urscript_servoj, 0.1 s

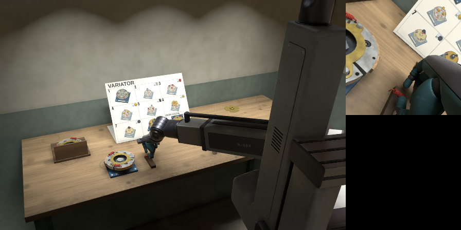R joints -46 79 84 -25 -50 45, 538 438 870, 0 -1 -100, 98 22 -1, 3, tips 17 32 104, 19 64 105, 6 36 87, -8 31 78, -18 32 70. Torso joints 677. Base. Camera -611 586 1674, 87 -19 -46, -21 -98 2
servoj([-0.8027, 1.3823, 0.084, -0.4431, -0.8771, 0.7787])
rq_move(246)
set_thumb([0.017, 0.032, 0.104])
set_index([0.019, 0.064, 0.105])
set_middle([0.006, 0.036, 0.087])
set_ring([-0.008, 0.031, 0.078])
set_little([-0.018, 0.032, 0.070])
set_torso([0.677])
set_base([0.000, 0.000, 0.0000])

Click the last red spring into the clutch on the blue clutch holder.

servoj([-0.8024, 1.3716, 0.086, -0.4464, -0.8676, 0.7844])
set_index([0.019, 0.063, 0.105])
set_middle([0.007, 0.036, 0.086])
set_little([-0.018, 0.031, 0.070])
set_base([0.000, 0.000, 0.0001])
